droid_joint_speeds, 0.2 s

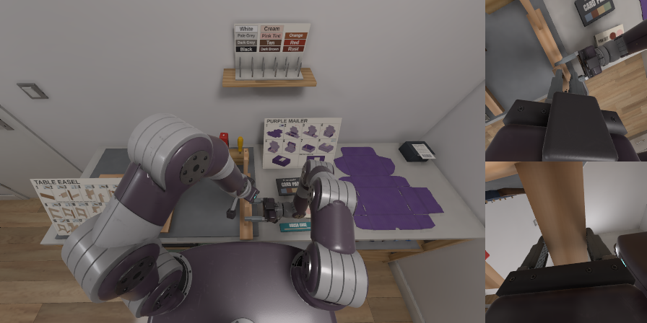R joints 13 81 31 77 -102 -88 -9, 338 -29 138, 2 100 0, -100 2 0, 70. L joints -38 7 38 116 7 -4 -5, 347 -35 274, 31 -23 -92, -59 -81 0, 17. Torso joints 857. Base. Head -1 53. Camera 13 -3 925, 60 -1 -80, -2 -100 0

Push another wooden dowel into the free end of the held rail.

[0.00, -0.01, 0.01, 0.01, 0.00, 0.00, -0.02, 0.37, 0.01, 0.08, -0.67, 0.43, 0.44, 0.15, -0.44, 0.82, 0.001, 0.000, 0.000, 0.00, 0.00, 0.00]
